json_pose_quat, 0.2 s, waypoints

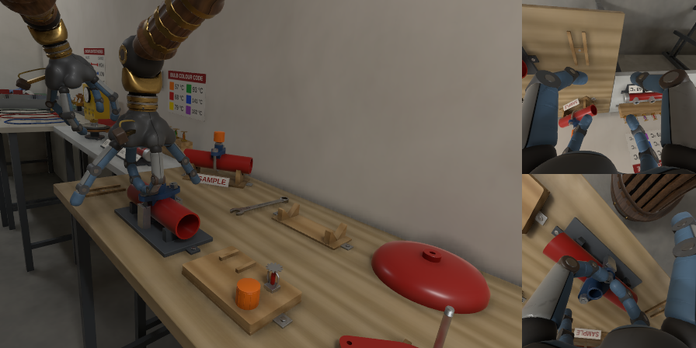R 489 43 977, 0 -1 -100, 0 100 -1, 11, tips 0 -15 162, 133 0 167, 1 16 162, -134 0 167. L 499 405 1087, 39 15 -91, -70 69 -19, 110, tips 0 65 179, 64 0 179, 0 -65 179, -65 0 178. Base. Camera 199 -593 1238, 69 67 -29, 71 -69 9
{"right": {"position": [0.489, 0.043, 0.977], "rotation": [0.002, 0.000, -1.000, 0.003], "gripper": 0.011, "thumb": [0.000, -0.015, 0.162], "index": [0.133, 0.000, 0.167], "middle": [0.001, 0.016, 0.162], "ring": [-0.134, 0.000, 0.167]}, "left": {"position": [0.499, 0.405, 1.087], "rotation": [0.215, -0.395, 0.893, -0.012], "gripper": 0.110, "thumb": [0.000, 0.065, 0.179], "index": [0.064, 0.000, 0.179], "middle": [0.000, -0.065, 0.179], "ring": [-0.065, 0.000, 0.178]}, "base": [0.000, 0.000, 0.000]}

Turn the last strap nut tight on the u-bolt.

{"right": {"position": [0.490, 0.044, 0.976], "rotation": [0.000, -0.232, -0.973, 0.002], "gripper": 0.000, "thumb": [0.000, -0.010, 0.159], "index": [0.126, 0.000, 0.172], "middle": [0.000, 0.009, 0.157], "ring": [-0.128, 0.000, 0.171]}, "left": {"thumb": [0.000, 0.064, 0.179], "index": [0.065, 0.000, 0.179], "ring": [-0.065, 0.000, 0.179]}}
